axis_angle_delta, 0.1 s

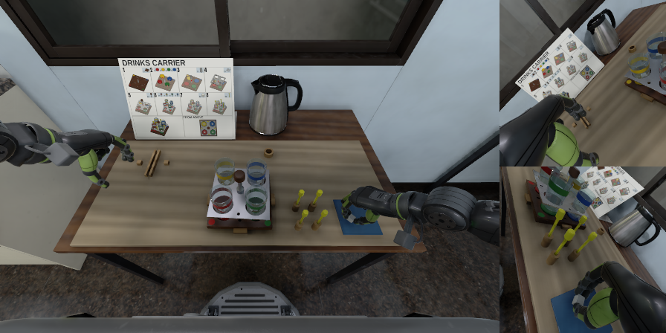R 336 -294 50, 0 0 -100, 77 64 0, 11, tips 15 32 124, 23 58 125, 6 59 125, -10 41 57, -22 42 52. L 381 315 215, 0 0 -100, -97 26 0, 64, tips 15 -7 125, 23 -86 126, 6 -87 126, -10 -40 66, -22 -39 59. Base. Head 0 52. Camera 96 0 585, 62 0 -78, 0 -100 0

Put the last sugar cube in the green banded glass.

right position: -0.1 0.0 2.7; rotation: 0.46 0.47 0.76 0.1; gripper: 0.0; thumb: 0.2 1.2 -0.3; index: -0.1 -0.6 -0.2; middle: 0.0 -0.5 -0.2; ring: -0.1 0.1 -0.1; little: 0.0 0.0 0.0
left position: 0.0 0.0 0.0; gripper: 6.4; thumb: 0.0 0.0 0.0; index: 0.0 0.0 0.0; middle: 0.0 0.0 0.0; ring: 0.0 0.0 0.0; little: 0.0 0.0 -0.1
base: 0.0 0.0 0.0
